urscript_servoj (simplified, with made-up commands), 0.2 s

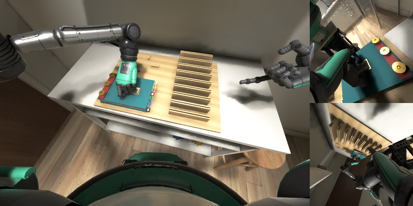R joints -10 55 36 110 -52 89 -56, 401 -306 239, 32 91 27, -7 31 -95, 56, tips 17 21 106, 26 143 97, 6 40 64, -10 38 59, -21 38 54. L joints 95 31 -100 86 112 -104 -136, 427 132 43, 4 0 -100, 98 -21 4, 25, tips 16 -20 107, 16 -75 108, 6 -45 69, -10 -41 61, -22 -40 55. Torso joints 233. Base. Head 1 52. Camera 131 2 447, 49 1 -87, 2 -100 0
right: servoj([-0.1780, 0.9566, 0.6288, 1.9140, -0.9070, 1.5455, -0.9722])
right: rq_move(107)
right: set_thumb([0.017, 0.021, 0.106])
right: set_index([0.026, 0.143, 0.097])
right: set_middle([0.006, 0.040, 0.064])
right: set_ring([-0.010, 0.038, 0.059])
right: set_little([-0.021, 0.038, 0.054])
left: servoj([1.6509, 0.5346, -1.7454, 1.5042, 1.9498, -1.8137, -2.3684])
left: rq_move(189)
left: set_thumb([0.016, -0.020, 0.107])
left: set_index([0.016, -0.075, 0.108])
left: set_middle([0.006, -0.045, 0.069])
left: set_ring([-0.010, -0.041, 0.061])
left: set_little([-0.022, -0.040, 0.055])
set_torso([0.233])
set_base([0.000, 0.000, 0.0000])
set_head([0.0242, 0.9153])

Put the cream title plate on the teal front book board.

right: rq_move(108)
right: set_middle([0.005, 0.040, 0.065])
right: set_ring([-0.010, 0.038, 0.060])
right: set_little([-0.020, 0.037, 0.054])
left: servoj([1.6551, 0.5307, -1.7421, 1.5007, 1.9558, -1.8244, -2.3641])
left: rq_move(191)
left: set_index([0.016, -0.074, 0.108])
left: set_middle([0.006, -0.044, 0.073])
left: set_ring([-0.010, -0.041, 0.064])
left: set_little([-0.021, -0.040, 0.057])
set_head([0.0252, 0.9137])
